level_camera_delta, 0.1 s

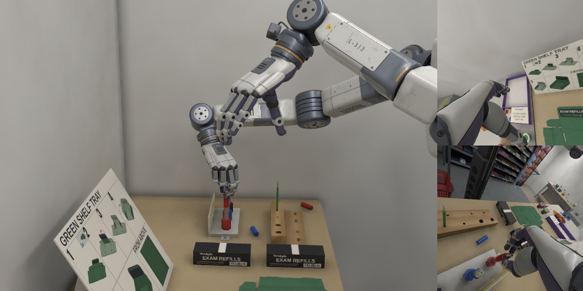R 20 586 1609, 0 100 0, 54 0 -84, 16, tips 15 32 125, 24 63 125, 7 62 126, -10 41 66, -21 39 60. L 60 267 1032, 0 100 0, 92 0 40, 96, tips 15 12 123, 21 -106 124, 4 -106 125, -13 -107 122, -28 -104 102. Base. Camera 718, 0 27 96, 100 0 0

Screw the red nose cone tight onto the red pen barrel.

R500500500500500500491t500505500i499495500m500494500r500500500l500500500 B500500500
